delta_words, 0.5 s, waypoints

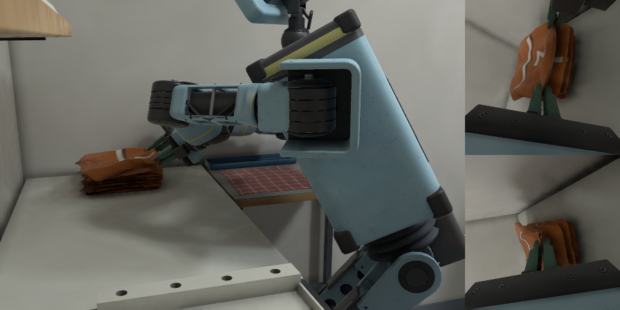R -265 360 1612, -82 57 -6, 55 82 17, 6. L -220 358 1467, -81 50 30, 56 82 15, 6. Base. Camera 1251, 0 23 97, 100 1 0

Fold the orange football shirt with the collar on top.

R right 6 down 3 away 1 tipnear 1 close 2 L right 5 down 3 away 2 tipaway 0 close 3 B500500500
